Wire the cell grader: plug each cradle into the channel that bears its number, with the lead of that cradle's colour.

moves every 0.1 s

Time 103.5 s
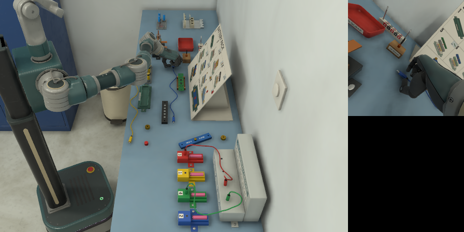C544 R500756619516599502598484511012t517528606i517567608m506543574r490541566l479539559e459701532

R499508500
R499504500
R499502500
hold
hold
Rt501504500i501495500
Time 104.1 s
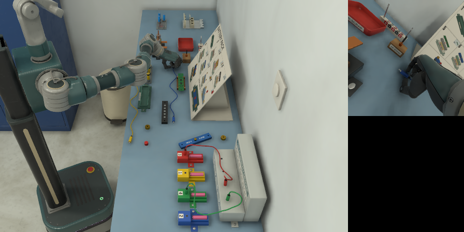C544 R500759619515599502598484511011t517528606i517566608m506543574r490541566l479539559e459702533

R499501499
Ri501495500
Ri500495500
Rt500502500i500495500
Ri500495500
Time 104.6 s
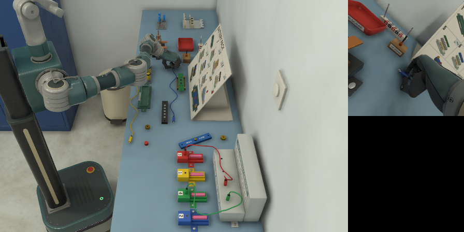C544 R500759619515599502598485511003t518533606i518558608m506543574r490541566l479539559e459703533

Rt500503501i501495500
Rt500502501i500500499
Rt501510495i502490493m500500499r500500499l500501499
Rt503521487i505480485m500500497r500500497l501500498
R500501500t504528479i506474479l501500497
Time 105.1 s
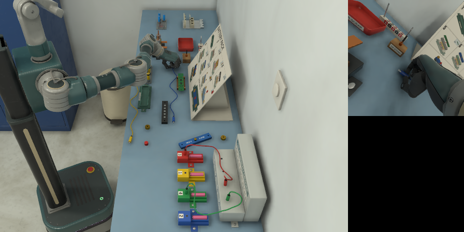C544 R500759619515599502598484511000t518536605i519556607m507543572r490541564l479539558e459703533

Rt504527480m500500497r500500497l501500497
Rt504527480i507473478m500500497r500500497
Rm500500497l500500498
Rm500500497r500500497l500500498
R499501499m500500497l500500498
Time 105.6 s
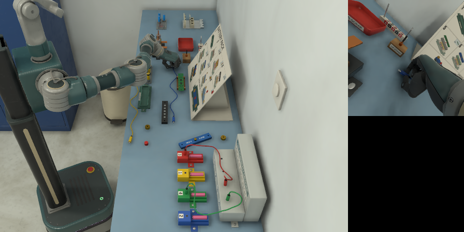C544 R500759619516599502598484511000t518537605i519557608m507543567r491540560l479539554e459703533

hold
Ri507472477m500500497r499501497l500501498
hold
hold
Rm500501498r500501499l500501499
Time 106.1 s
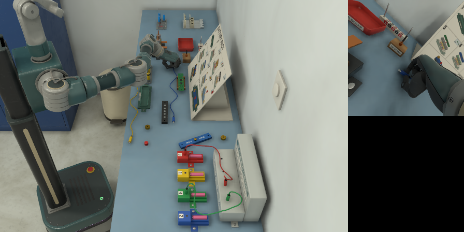C544 R500759619516599502598484511000t518538605i519557608m507544564r490541557l478540552e459703533

hold
R499498500
R499493500m500501500r500501499l500501499
R499487500
R498480498
R498472493
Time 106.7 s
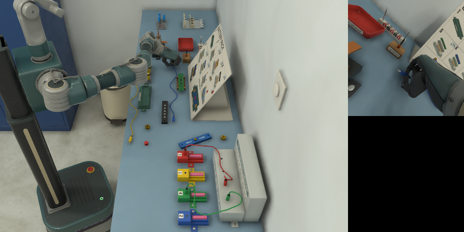C544 R500754619516599502598484511000t518538605i519557608m507545563r490542556l478542551e460700532

R497464484500500499500
R496458477500500498500
R495456473500500498500
R495456472500500497500
R495456472e512480473
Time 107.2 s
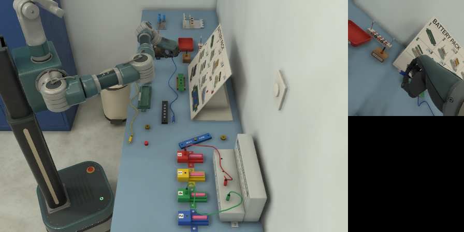C544 R499735609519598502598481511000t518538605i519557608m507545563r490542556l478542551e468687519

R495455472500500498500
R496455471500500498500
R497456471499500498500
R499456472499500498500
R502457472500500497500
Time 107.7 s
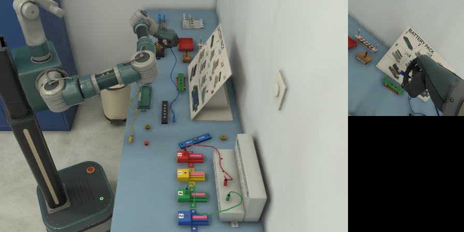C544 R498708592523597503597476511000t518538605i519557608m507545563r490542556l478542551e472675505

R506459470
R509460469500500498500
R512460469500500497500
R514461469
R516464470500501498500e499491475
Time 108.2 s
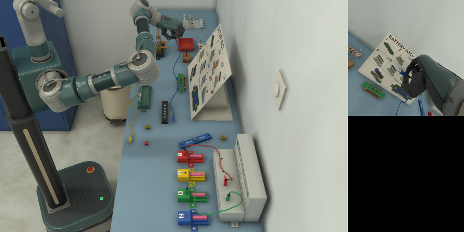C544 R504686574528596503595472511000t518538605i519557608m507545563r490542556l478542551e473665489

R520469470500501498500e499494476
R526478470e500498475
R532485469500501498500
R536493469
R537498468
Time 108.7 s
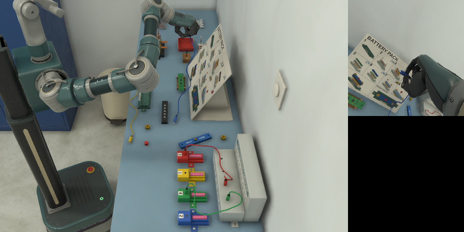C544 R520675557531595503595469510000t518538605i519557608m507545563r490542556l478542551e473664475

R533499465500501500500
R527499460500502500500
R520499455
R513499453500501499500
R507499451500502499500
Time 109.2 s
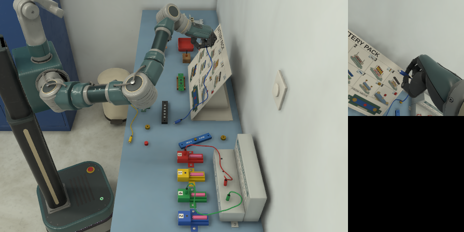C544 R535675534530595502595469508000t518538605i519557608m507545563r490542556l478542551e471669458

R500499452
R492499452500501500500
R484499453500502500500
R477499455
R472499458499501501500
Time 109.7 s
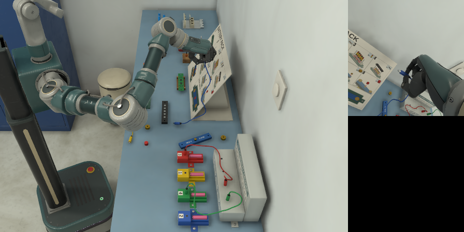C544 R531675510531595502595469505000t518538605i519557608m507545563r490542556l478542551e463674437

R466500463499501501500
R461500469500502500500
R456499474
R452499480500501501500i507472476r500501500
R449500487499502501500
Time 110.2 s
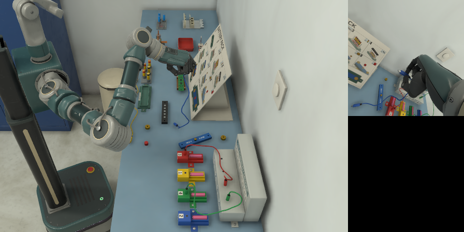C544 R511675492531595501595469503000t518538605i519557608m507545563r490542556l478542551e451679421

R450499493
R454499498500501501500
R460499501500501501500
R470499503
R480499503499501501500
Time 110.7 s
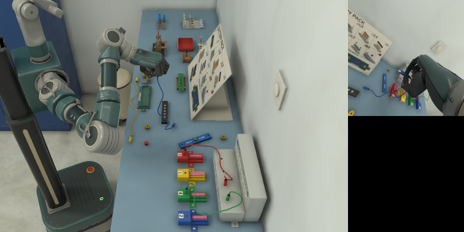C544 R488675489531595500595469500000t518538605i519557608m507545563r490543556l478542551e447679417

R490499502
hold
hold
hold
hold
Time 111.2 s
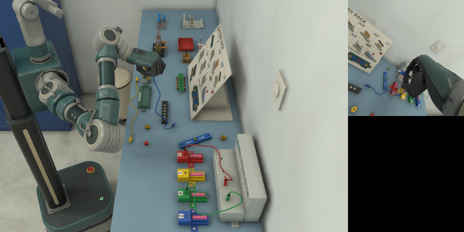C544 R484675489531595499595469500000t518538605i519557608m507545563r490543556l478542551e448678418

hold
R498499502
hold
hold
hold
